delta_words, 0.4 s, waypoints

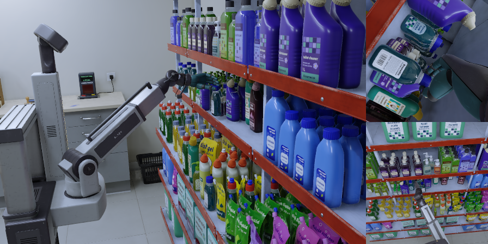R 153 345 1847, 86 21 -46, 47 1 88, 25, tips 15 27 122, 22 68 123, 4 66 124, -12 61 120, -27 63 108. Base. Camera 832, -1 27 96, 100 4 0

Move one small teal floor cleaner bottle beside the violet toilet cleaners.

R left 1 down 20 tipaway 0 close 15t500519494i499490498m501490497l500500500 B500500500
